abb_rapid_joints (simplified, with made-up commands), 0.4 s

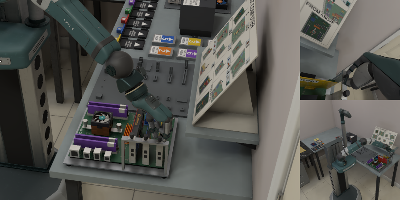R joints -64 55 66 17 0, 374 685 151, 4 8 -100, 43 90 9, 7, tips 16 30 125, 16 59 126, 6 44 69. Torso joints 624. Base. Camera 1377 802 1040, -79 -12 -60, -16 99 2
MoveAbsJ [-64.2,55.4,66.1,16.5,-0.1], v10, fine, tool0;
g_MoveTo 6.8;
Set_thumb [15.8,30.1,124.7];
Set_index [16.1,59.4,125.9];
Set_middle [6.4,44.5,69.4];
Set_torso [624.1];
Set_base [0.0,0.0,0.0];

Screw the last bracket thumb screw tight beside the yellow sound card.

g_MoveTo 0.0;
Set_thumb [2.4,35.6,124.9];
Set_index [28.8,54.6,126.1];
Set_middle [6.3,44.4,69.3];
